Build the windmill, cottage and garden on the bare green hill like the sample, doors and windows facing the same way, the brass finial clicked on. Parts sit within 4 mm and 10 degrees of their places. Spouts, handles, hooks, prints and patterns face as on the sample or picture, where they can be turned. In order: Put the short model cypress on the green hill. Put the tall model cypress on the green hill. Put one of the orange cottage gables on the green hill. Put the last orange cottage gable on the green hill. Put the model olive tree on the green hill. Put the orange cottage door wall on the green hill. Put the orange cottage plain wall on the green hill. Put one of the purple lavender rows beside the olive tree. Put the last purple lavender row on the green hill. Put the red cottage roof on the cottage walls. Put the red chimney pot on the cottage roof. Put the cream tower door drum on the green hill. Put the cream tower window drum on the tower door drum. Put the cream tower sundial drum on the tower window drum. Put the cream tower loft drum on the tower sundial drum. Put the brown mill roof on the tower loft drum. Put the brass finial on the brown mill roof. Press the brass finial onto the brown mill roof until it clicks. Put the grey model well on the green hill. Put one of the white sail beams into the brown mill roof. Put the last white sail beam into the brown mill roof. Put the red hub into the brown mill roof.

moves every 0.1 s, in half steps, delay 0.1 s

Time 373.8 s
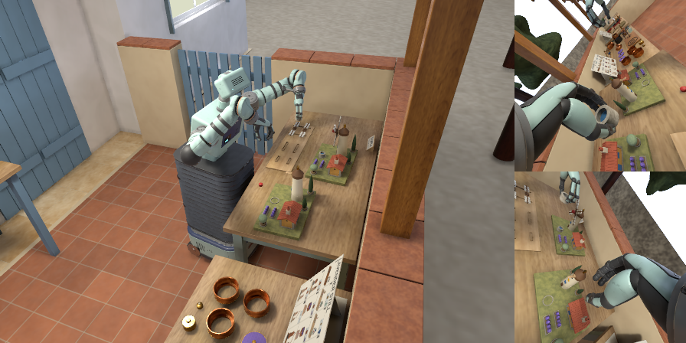C537 R496707581500600500596500528023t512521605i520557605m506557605e420708556 L540724660502598481494519598030t512482604i520441605m505440605e545718756

B466454541
R503498500 B469459537
B474466531
B481474523
B489485513
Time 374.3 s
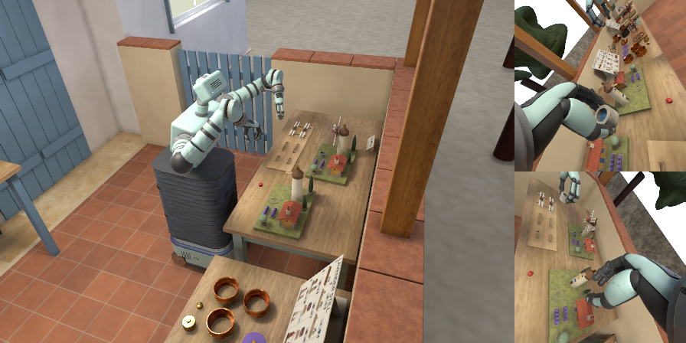C537 R485707579501600500591499541023t512521605i520557605m506557605e414708544 L517724664504598481480519596030t512482604i520441605m505440605e507719760

hold
hold
hold
L494494500500500500500
L489492498
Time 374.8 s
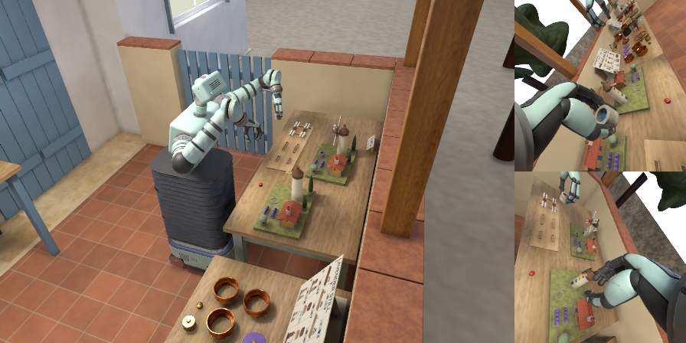C537 R486707580500600500591500542023t512521605i520557605m506557605e414708542 L517725665504598481479519596030t512482604i520441605m505440605e502719760

hold
Lt500485496i498508498m501506498
hold
hold
hold
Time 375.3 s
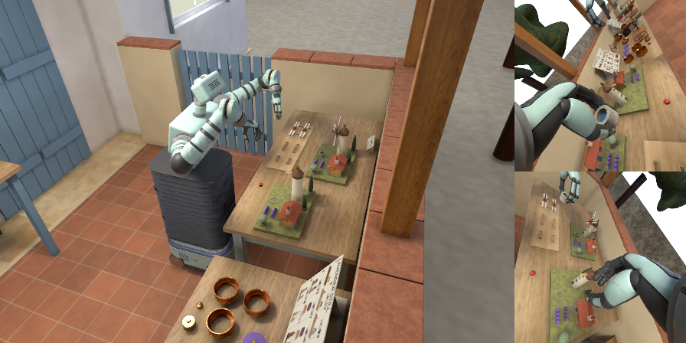C537 R485707580500600500591500542023t512521605i520557605m506557605e413708542 L516725665504598481479519596030t511483604i519441605m505440605e502718760

L495486482
L492480461500502500500
L492504440500506500500
L491532423500508500500
L492548418500508500500t502484497
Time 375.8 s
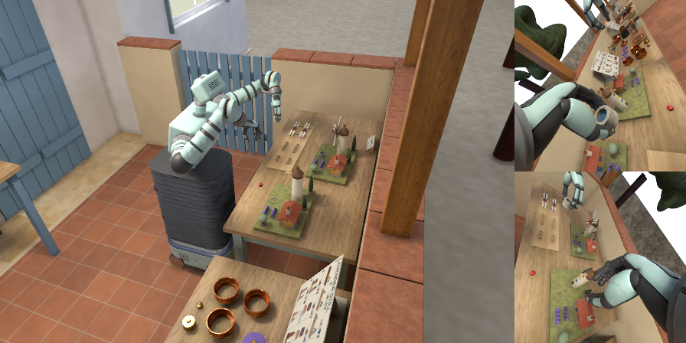C537 R485707580500600500591500542023t512521605i520557605m506557605e413708542 L515725654503598482482519597030t511483604i519441605m506440605e506718752

L491556420500508500500
L490560421500510500500
L491562423499510499500
L491564425499508499500
L491566425500508500500
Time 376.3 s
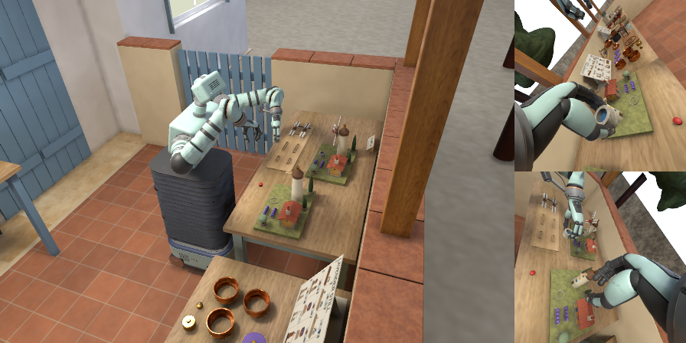C537 R485707580500600500591500542023t512521605i520557605m506557605e413708542 L513742632501598482490518598030t511483604i519441605m506440605e514726733

L491566425500508500500
L491566425499508499500
L493566427499510499500t503484496
L492566428500510500500
L492568428500508500500
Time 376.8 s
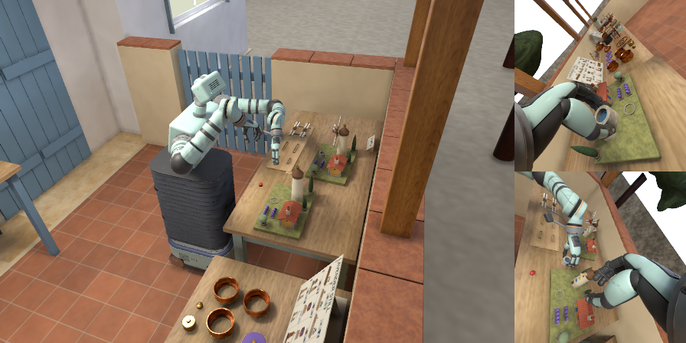C537 R485707580500600500591500542023t512521605i520557605m506557605e413708542 L510761610499599483499517599030t512483604i519441605m506440605e515738713

L493570430499508499500
L493570432499508499500
L495572437499508499500
L494574444499508499500
L496574453499506499500
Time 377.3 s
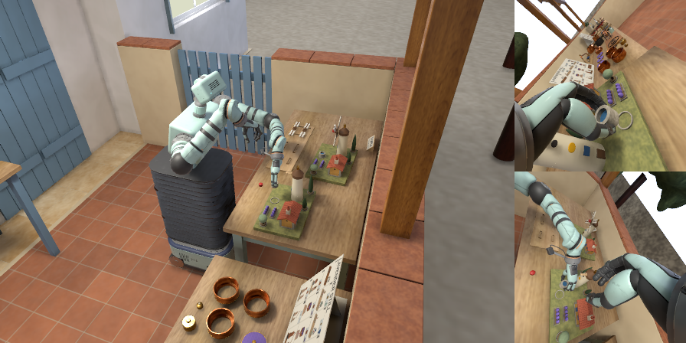C537 R485707580500600500591500542023t512521605i520557605m506557605e413708542 L508782591498599484507516598030t512483604i519440605m506440605e509750695

L497560470
L498542487
L500522497
L499504501
hold
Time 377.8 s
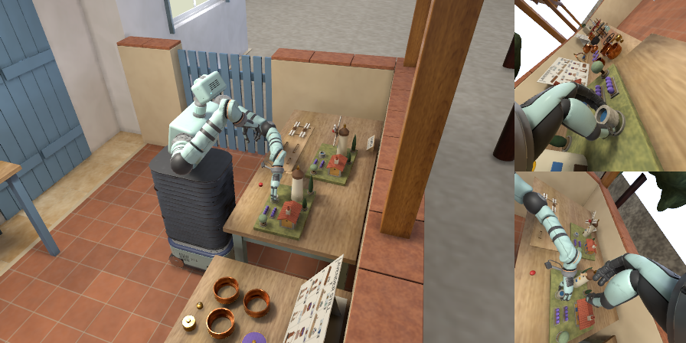C537 R485707580500600500591500542023t512521605i520557605m506557605e413708542 L508794584498599484509516598030t512483604i519440605m506440605e503758687

hold
hold
hold
L499494504
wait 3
L497500503501500501500
L497504503503500500500
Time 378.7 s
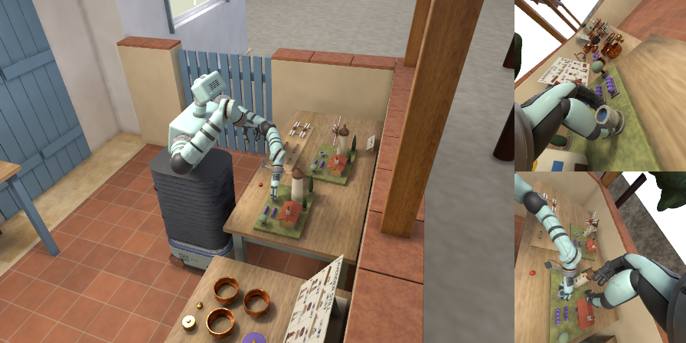C537 R485707580500600500591500542023t512521605i520557605m506557605e413708542 L508794584498599484509516598030t512483604i519440605m506440605e503758687

L497506503
L497506503
L499504504
L499504504
hold
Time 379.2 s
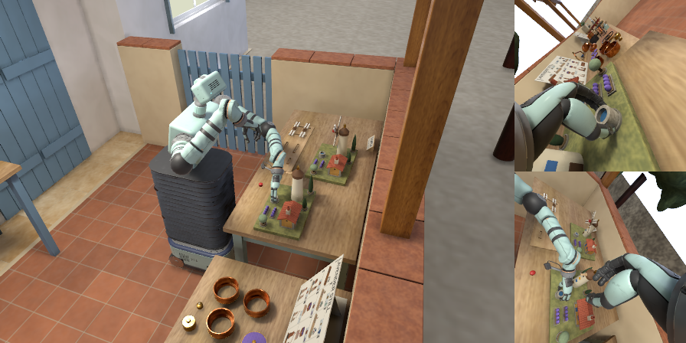C537 R485707580500600500591500542023t512521605i520557605m506557605e413708542 L508796585498599485509515598030t512483604i519440605m506440605e503759687

L499498501
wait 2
Lt501488498i500506499m500505499
Lt500496500i500502500m500502500
Lt500501500i500499500m500499500
L497498503t500501500i499499500m500499500
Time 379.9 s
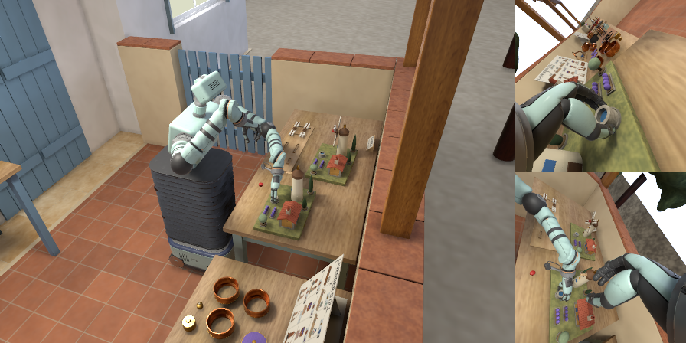C537 R485707580500600500591500542023t512521605i520557605m506557605e413708542 L508797585498599485509515598032t512484605i520440605m506439605e503759686

Lt500501500i499498500m500498500
Lt500502500i500497500m500498500
Lt500504500i500494500m500495500
hold
Li501497500
Lt501501500
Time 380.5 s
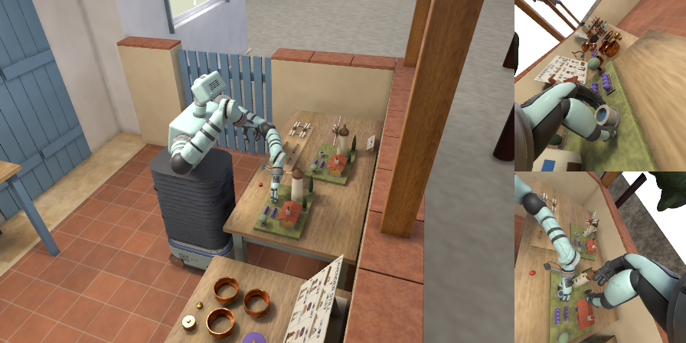C537 R485707580500600500591500542023t512521605i520557605m506557605e413708542 L508797585498599485509515598041t512488604i519434605m506434605e503759686

L499494504t501502500i501498500m500498500
L499482504t501503500i500497500m500497500
L496466507t500502500
L488450516
L476440527t500499500i500501500m500501500
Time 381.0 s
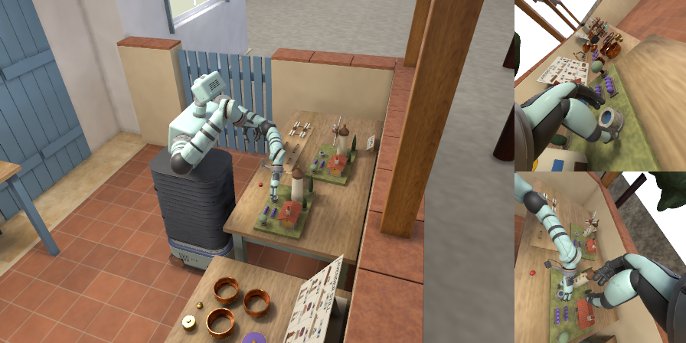C537 R485707580500600500591500542023t512521605i520557605m506557605e413708542 L507793586498599485509515598047t513490604i520431605m506431605e504757687

L458436541i500501500m500501500
L443436549t500498500i500502500m500502500
L437436553t500495500i500502500
L434434553t500498500i500502500m500502500
L435434552t500497500i500502500
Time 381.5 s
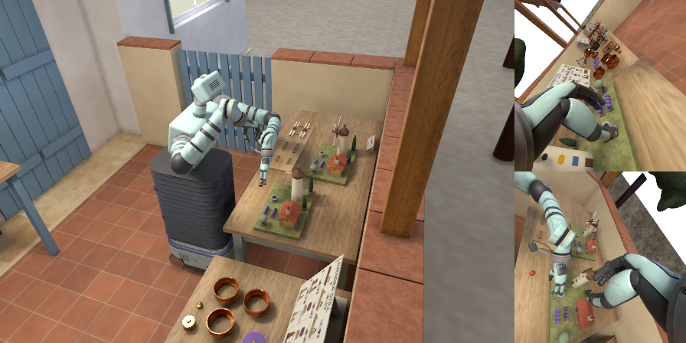C537 R485707580500600500591500542023t512521605i520557605m506557605e413708542 L494775597499599484509516598043t513488604i520433605m506432605e510749697

L436436550t500492499i500505499m500505499
L438438552t500498500i500501500m500501500
L442444547t500494499i500504500m500503500
L454456537t500503500i500499500m500500501
L468468527
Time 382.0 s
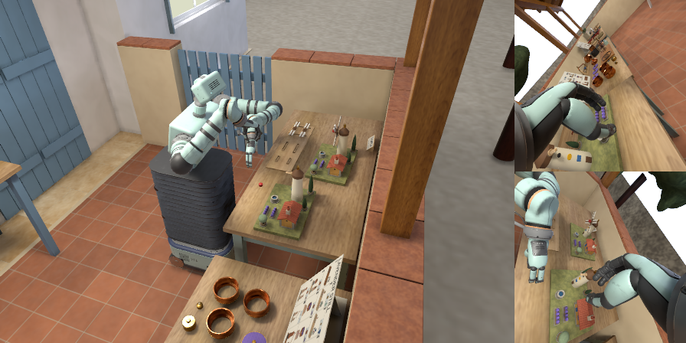C537 R485707580500600500591500542023t512521605i520557605m506557605e413708542 L478760610499599484509516598034t513482604i520436605m506436605e513737704

L484482515i500499500
L493492505
hold
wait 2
L501496501499500499500
L510494495494500495500e502498507
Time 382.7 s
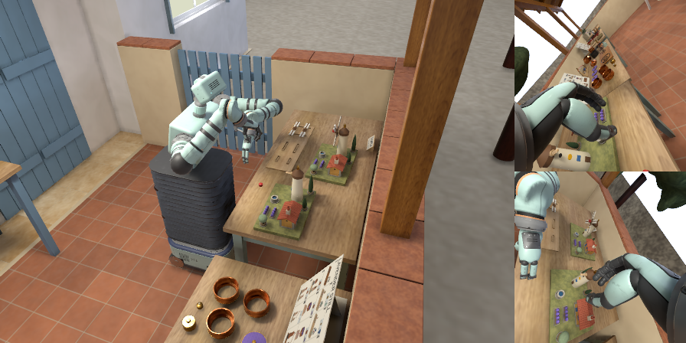C537 R485707580500600500591500542023t512521605i520557605m506557605e413708542 L475757613498599485509515598037t513485604i520436605m506436606e514733705

L521492489488498492500e502492510
L533488484481498488500e502490515
L546484479476500482500e503488521
L555476477470502476500e501484523
L561470477466504469500e502480528
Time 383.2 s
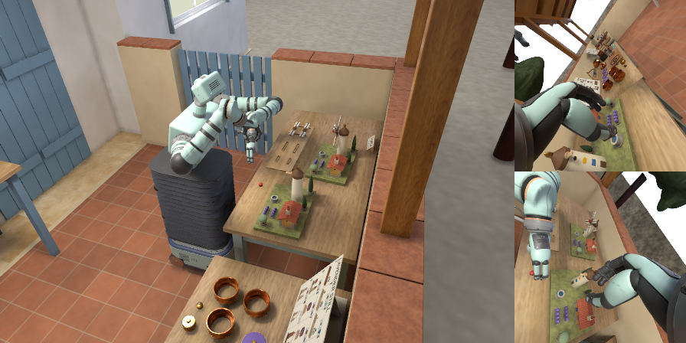C537 R485707580500600500591500542023t512521605i520557605m506557605e413708542 L483754608508596472511527596037t513485604i520436605m506436606e514730708

L567464482464510460500e500476533
L569460489463516451500e499474537
L565458499464522444500e498472541
L560460513468528440500e496470544
L551468527475536432500e493468547
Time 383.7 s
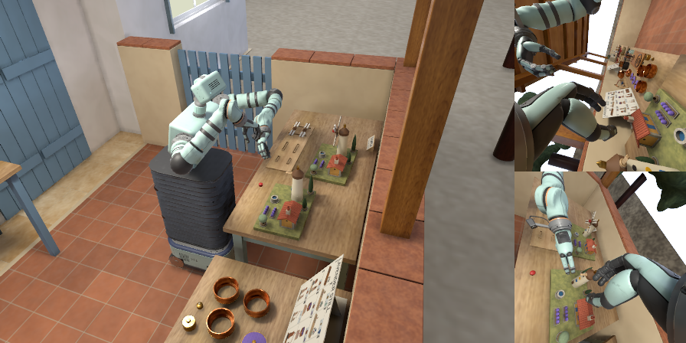C537 R485707580500600500591500542023t512521605i520557605m506557605e413708542 L503744602536571439538548579037t513485604i520436605m506436606e514722718

L539482543483544426500
L532504563494550425500e488472553
L528526583507552426500e483470555
L527552605523554429500e479466554
L532570627535556437500e478470552
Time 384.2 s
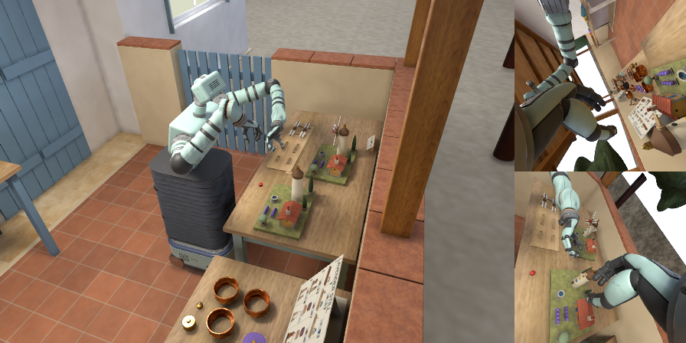C537 R485707580500600500591500542023t512521605i520557605m506557605e413708542 L515742615539534414589510545037t513485604i520436605m506436606e511714734

L539582652548554446500e476478554
L544586673557548457500
L544580692565540469500
L540570704570532479500
L534554709570524490500e474492541
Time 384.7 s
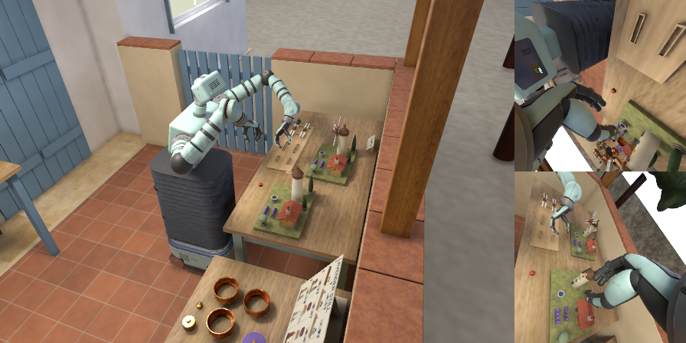C537 R485707580500600500591500542023t512521605i520557605m506557605e413708542 L526765659517558420590458490037t513485604i520436605m506436606e503707750

L523536705569514500500e475496537
L513520693565506505500e476496533
L500508674560500508500e479496527
L491500655553494512500e483500522
L485492628545490513500e486504519
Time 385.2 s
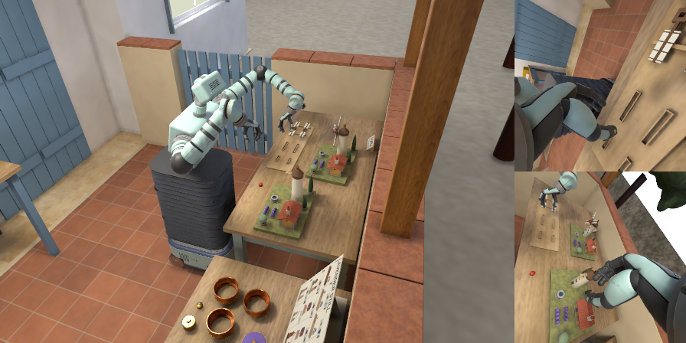C537 R485707580500600500591500542023t512521605i520557605m506557605e413708542 L532776716510593465587475457037t513485604i520436605m506436606e494705764

L483490603538490512500e489500512
L482490580530490511500e492502509
L484490558523490507500e495500506
L488492538516494506500e499500501
L493494517509498502500e503504500
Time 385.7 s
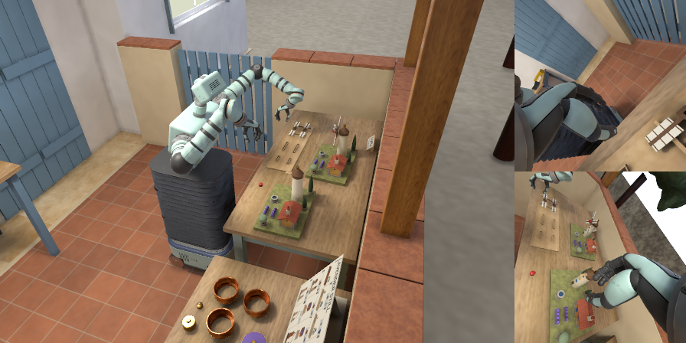C537 R485707580500600500591500542023t512521605i520557605m506557605e413708542 L528775744501600496592497461037t513485604i520436605m506436606e489706770

L496498504e505504497
hold
L499496499
hold
hold
hold
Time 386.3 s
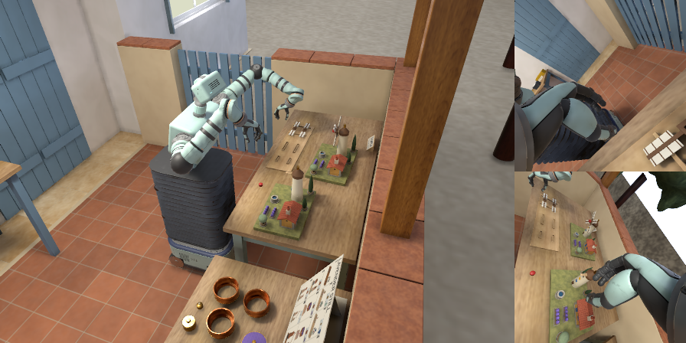C537 R485707580500600500591500542023t512521605i520557605m506557605e413708542 L527775747500600500592500462037t513485604i520436605m506436606e489706770

L497496497
hold
L497498497
hold
hold
L512506511
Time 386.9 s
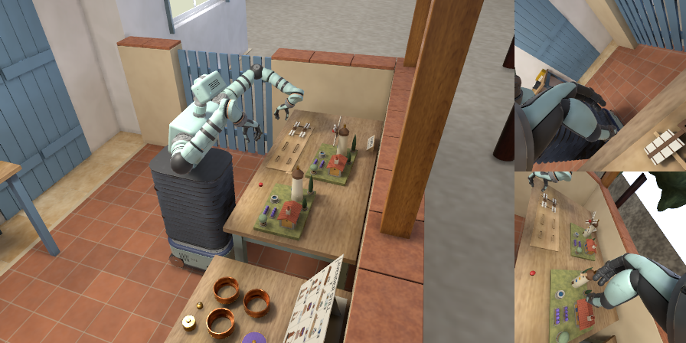C537 R485707580500600500591500542023t512521605i520557605m506557605e413708542 L527775746500600500592500462037t513485604i520436605m506436606e489706770

L528520522e525516484
L546532533e534524477
L559540539500500500500
L560540540
L557538538
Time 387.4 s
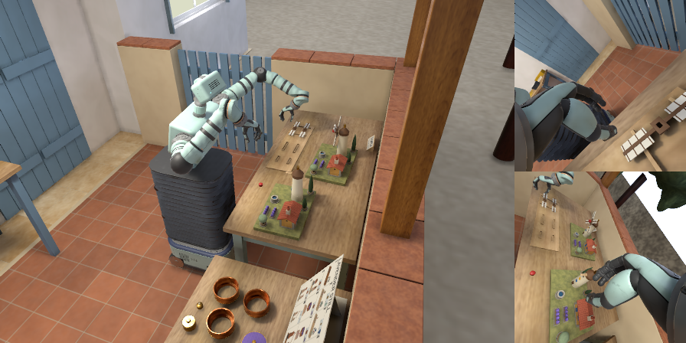C537 R485707580500600500591500542023t512521605i520557605m506557605e413708542 L537782753499600500593501462037t513485604i520436605m506436606e495711765

L543528530
L528518520
L513508509
L503500503
L497496500501500499500
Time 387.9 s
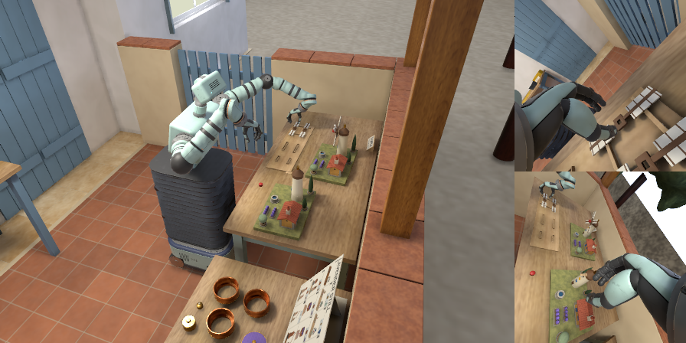C537 R485707580500600500591500542023t512521605i520557605m506557605e413708542 L548790760499600500593500462037t513485604i520436605m506436606e503717758

L497496500
L497500500
L499514499
L499530499t500498500i500502500m500502499
L497534500t500496500
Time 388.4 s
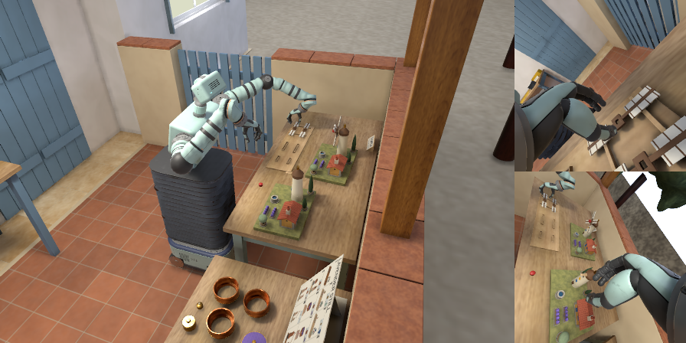C537 R485707580500600500591500542023t512521605i520557605m506557605e413708542 L548791760500600500593500462037t513485604i520436605m506436606e503718758

L497530500t500498500m500502500
L497522500t500499500
L497514500t500495500i500503500m500503500
L496506499t500501500i500500501m500501500
Lt500495500i500503500m500503500
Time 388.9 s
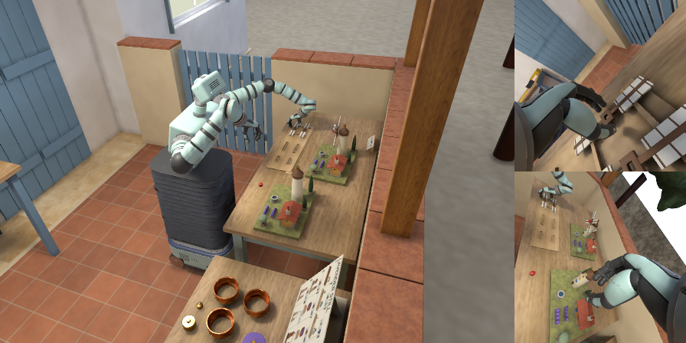C537 R485707580500600500591500542023t512521605i520557605m506557605e413708542 L548800760500600500593500462032t513482604i520438605m506438605e505723757

Lt500501500i500501500m500501500
Lt500496499i500503499m500502499
Lt500499500i500503500m500502500
Lt500497500i500505500m500504500
hold
Lt499497500i500505500m500504500
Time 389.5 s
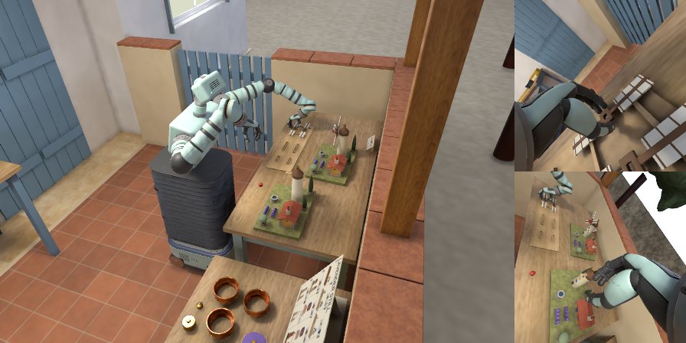C537 R485707580500600500591500542023t512521605i520557605m506557605e413708542 L548800760500600500593500462024t513479604i520443605m505442605e505723757

Lt499497500i500505500m500504500
Lt500502500i500501500m500504500
Lt500498500i500501500m500501500
Lt501492498i499503499m500502499
Lt501486497i499506498m500503498
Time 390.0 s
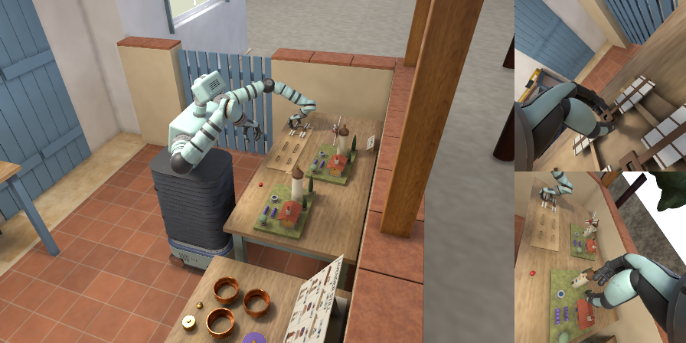C537 R485707580500600500591500542023t512521605i520557605m506557605e413708542 L548800760500600500593500462021t513479604i520446606m506446605e505723757

L497496500t501486497i499507498m500505498
L497486500t501487497i499508498m499506498
L497474500
L497464500
L497460500t501487496
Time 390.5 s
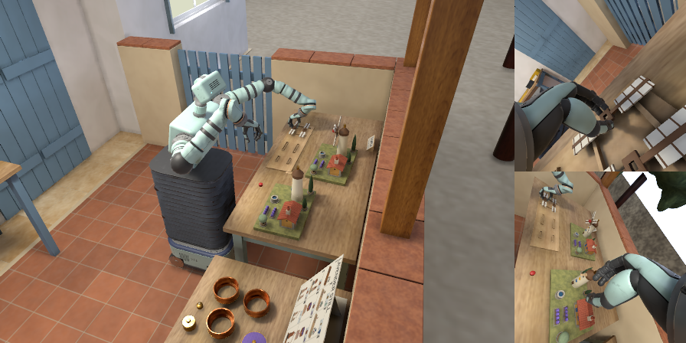C537 R485707580500600500591500542023t512521605i520557605m506557605e413708542 L548798760500600500593500462018t513476604i520447606m505446605e504722757

L497474500
hold
hold
L495476490
L492452476
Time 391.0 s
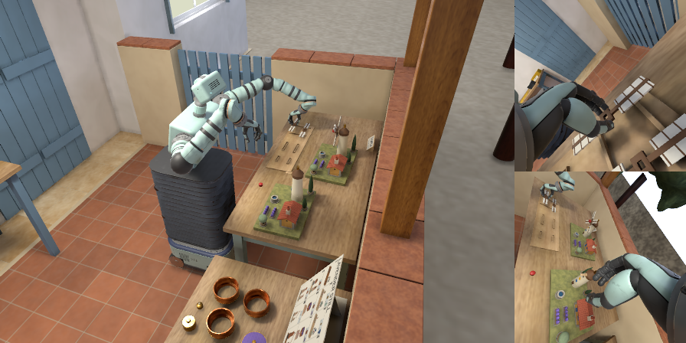C537 R485707580500600500591500542023t512521605i520557605m506557605e413708542 L548793760500600500593500462017t513476604i520447606m505446605e503719758

L486440453
L480438432
L478444416
L476452409
L475460405
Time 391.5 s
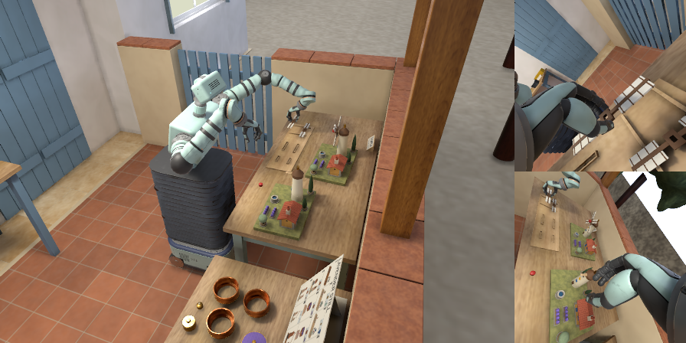C537 R485707580500600500591500542023t512521605i520557605m506557605e413708542 L545778745501600500592500462017t513476604i520447606m505446605e501710757

L474464402
L474468400
L474474402494496500500
L476480412482484500500
L478482422470472500500
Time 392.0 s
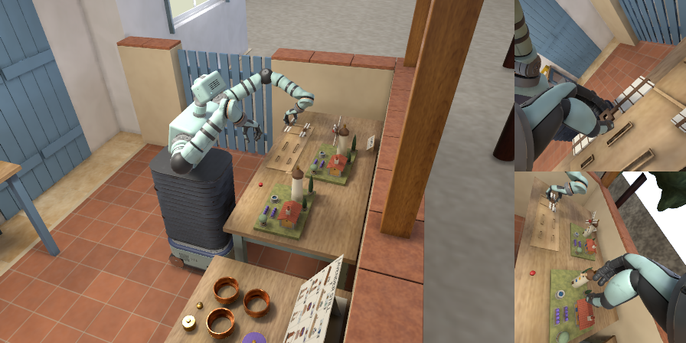C537 R485707580500600500591500542023t512521605i520557605m506557605e413708542 L538769718501600499593499463017t513476604i520447606m505446605e503706750

L480484432463468502500
L482488433462466501500
L480490432460464499500e493518526
L480490432460464499500e492520527
L480490432460466499500e489522530
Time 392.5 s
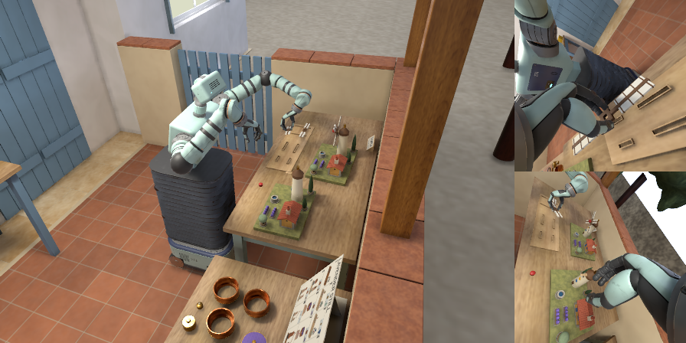C537 R485707580500600500591500542023t512521605i520557605m506557605e413708542 L533766697505595469599492493017t513476604i520447606m505446605e502711756

L480492432460466499500e489520528
L480490432460466499500
L480494432460466502500
L480494429459464501500
L480494429460464499500
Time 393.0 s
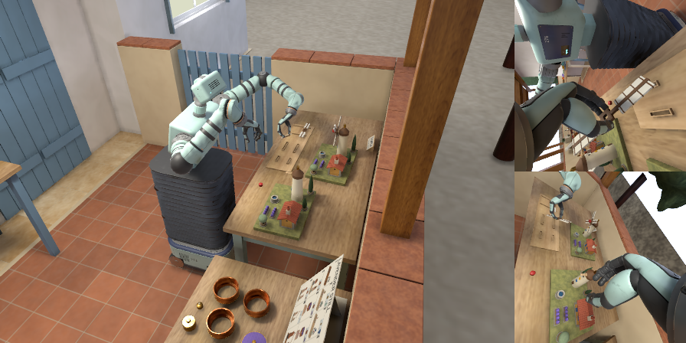C537 R485707580500600500591500542023t512521605i520557605m506557605e413708542 L528764676519579442596496527017t513476604i520447606m505446605e499716763

L480496432460466499500
L480498429460466499500
L480498429462464501500
L480498429462464501500
L482500427462466498500
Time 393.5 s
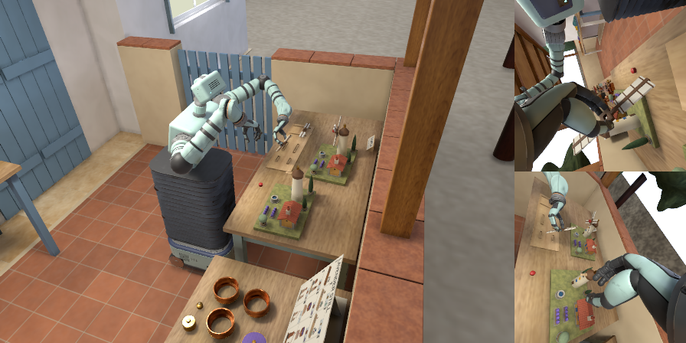C537 R485707580500600500591500542023t512521605i520557605m506557605e413708542 L523762656541555428582511555017t513476604i520447606m505446605e499723765

L482502427462466498500
L482502427463464499500
L482502427462464501500
L483502426460466499500
L483502426462464498500
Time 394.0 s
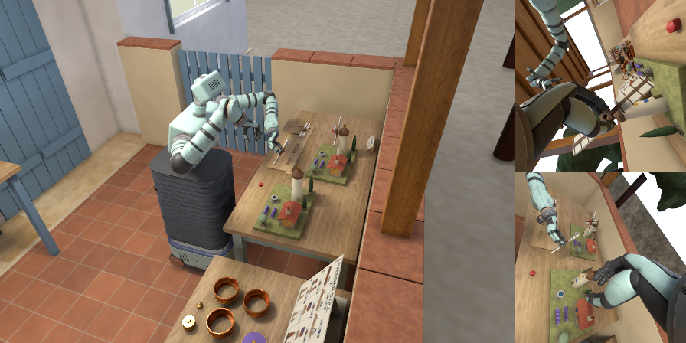C537 R485707580500600500591500542023t512521605i520557605m506557605e413708542 L519762635564530430562534571017t513476604i520447606m505446605e506748755

L486504426462464498500
L487506424460464499500
L487506424462464501500
L490506424465464501500e417606370
L498508421470470500500e428564377
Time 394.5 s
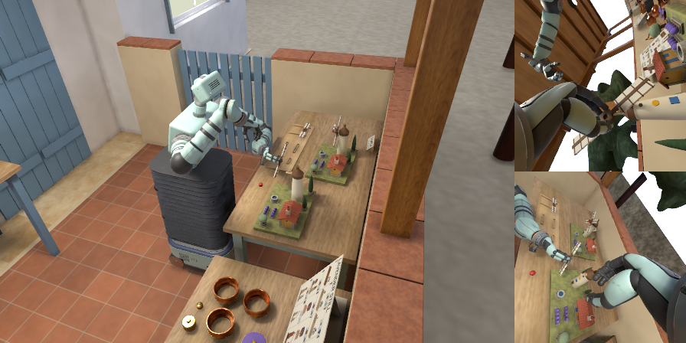C537 R485707580500600500591500542023t512521605i520557605m506557605e413708542 L516763614585508447538560570017t513476604i520447606m505446605e495788726

L504508418477478498500e445528387
L512506436487488499500
L517506459
L513502482
hold
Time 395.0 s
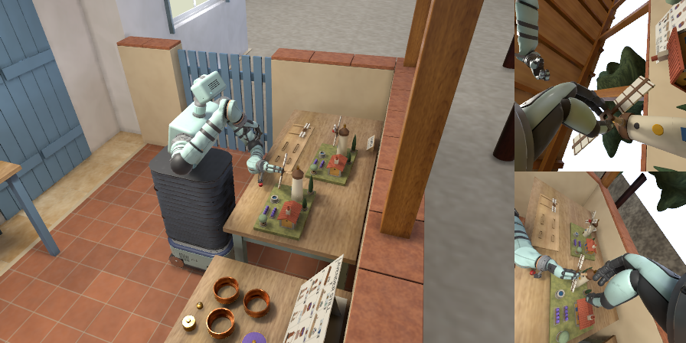C537 R485707579500600500591500542023t512521605i520557605m506557605e413708542 L518764596592499462527572564017t513476604i520447606m505446605e484795701

hold
hold
hold
hold
L502498504
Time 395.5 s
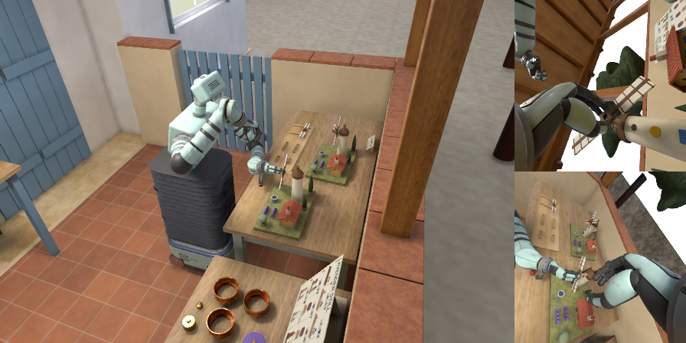C537 R485707580500600500591500542023t512521605i520557605m506557605e413708542 L518765595592500462527572564017t513476604i520447606m505446605e484795700

hold
hold
hold
L501496501
L504494501
L506494500
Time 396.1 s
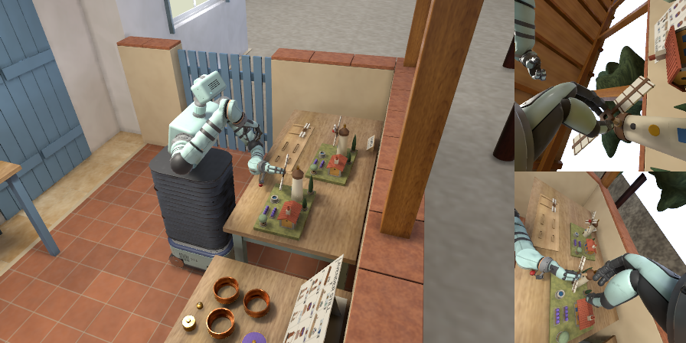C537 R485707580500600500591500542023t512521605i520557605m506557605e413708542 L519765595592500462527572564017t513476604i520447606m505446605e484794700

L507496501
L507496501
L506496500
hold
hold
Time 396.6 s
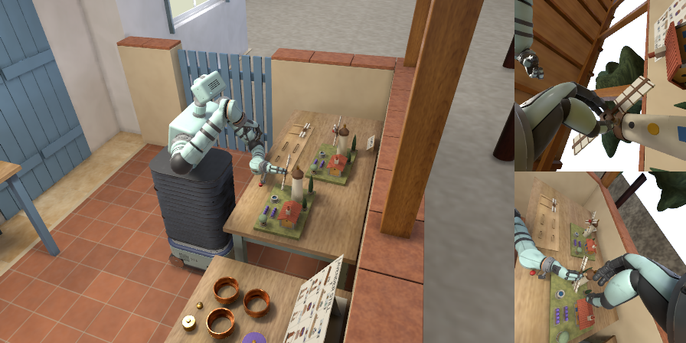C537 R485707580500600500591500542023t512521605i520557605m506557605e413708542 L521765594592500462527572564017t513476604i520447606m505446605e485793700

hold
L511496499
L521496495
L517496496
L511496497500498500500
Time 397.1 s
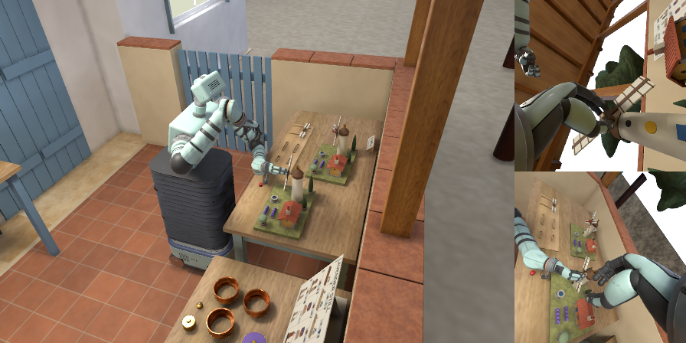C537 R485707580500600500591500542023t512521605i520557605m506557605e413708542 L524765593592500462527572564017t513476604i520447606m505446605e486792699

L507496498
L506496500
Lt500487496
hold
hold
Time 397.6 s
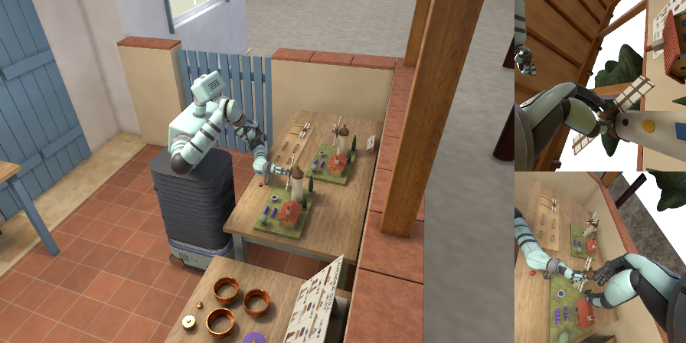C537 R485707580500600500591500542023t512521605i520557605m506557605e413708542 L526765592593500462526572565017t512476604i520447606m505446605e486791698

Lt500494499i500504499m500503499
Lt501500500i500499500m500501500
Lt501501500m500499500
Lt501501500i500498500m500498500
Lt500502500i500498500m500497500
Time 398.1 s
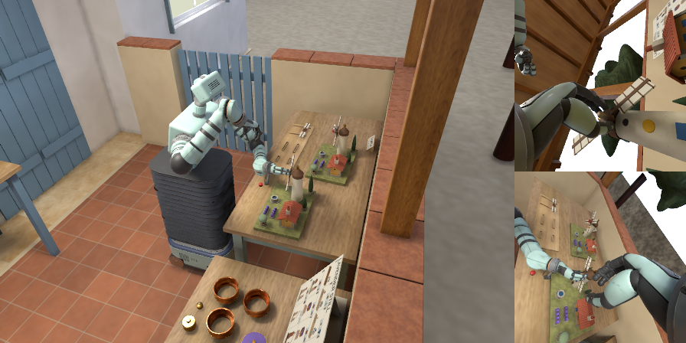C537 R485707580500600500591500542023t512521605i520557605m506557605e413708542 L526765592593500462526572565021t512478604i520446606m505445605e486791698

Li500498500
hold
Lt500499500i500498500
L497496503t500502500i500495500m500497500
L495496503i500496500
